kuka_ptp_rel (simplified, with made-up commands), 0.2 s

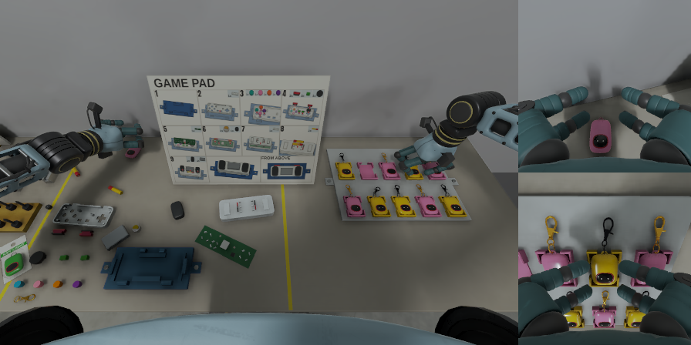R joints 84 69 -101 83 90 -73 103, 484 -440 797, 0 0 -100, 1 -100 0, 32, tips 18 -24 109, 19 24 108, -19 24 109, -19 -24 109. L joints 63 78 -88 97 46 -10 128, 598 376 844, 82 -22 -52, -26 -97 0, 37, tips 18 27 111, 19 -27 111, -19 -27 111, -19 27 111. Torso joints 635. Base. Head 0 56. Camera 124 0 1323, 56 0 -83, 0 -100 0

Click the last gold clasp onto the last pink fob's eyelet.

R: PTP_REL {A1 2.20, A2 1.52, A3 1.44, A4 4.11, A5 -0.43, A6 -3.53, A7 1.04}
R: GRIP(34.5)
R: SET_index({index_x 0.0, index_y 0.7, index_z 1.2})
R: SET_middle({middle_x 0.0, middle_y 1.5, middle_z 1.6})
L: GRIP(37.5)
